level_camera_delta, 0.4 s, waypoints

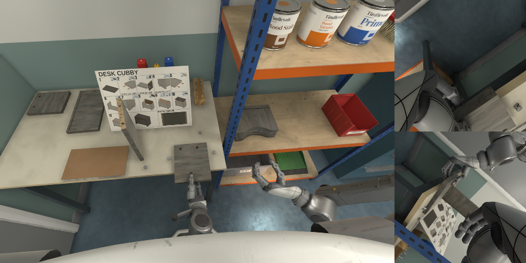R 260 664 290, -25 -5 97, -97 2 -24, 45, tips 14 20 134, 25 82 136, 6 81 135, -11 82 131. L -28 785 284, -10 -8 99, 0 -100 -8, 11, tips 16 -33 134, 25 -60 135, 5 -61 135, -11 -61 130. Base. Head -5 56. Camera 1589, 0 83 56, 100 0 0

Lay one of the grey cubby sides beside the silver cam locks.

R500500500500500500499t500500500i500500500m500500500r500500501 L500500500500500500497t500501500i500499500m500499500r500499500 B500500500
